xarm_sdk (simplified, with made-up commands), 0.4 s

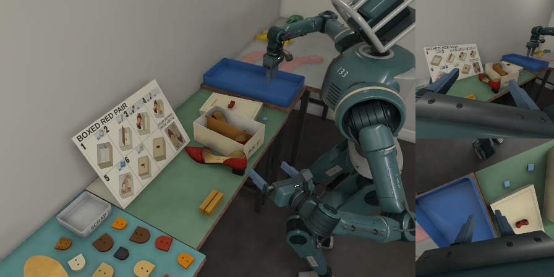R 354 -315 168, 0 0 -100, 41 91 0, 45. L 305 381 264, 68 -73 -7, -72 -65 -24, 110. Base. Camera 301 1042 924, 20 -74 -64, -97 -24 -3
right.set_servo_cartesian([353.7, -314.7, 168.4, -179.9, 0.2, 155.9])
right.set_gripper_position(351)
left.set_servo_cartesian([305.0, 380.7, 263.6, -106.0, -75.4, -121.8])
left.set_gripper_position(850)
base.move(0.0, 0.0, 0.0)

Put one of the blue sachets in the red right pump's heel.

right.set_servo_cartesian([354.5, -297.9, 149.8, -179.9, 0.2, 156.6])
right.set_gripper_position(266)
left.set_servo_cartesian([304.9, 380.5, 263.8, -106.0, -75.4, -121.8])
base.move(0.2, 0.3, 0.0)
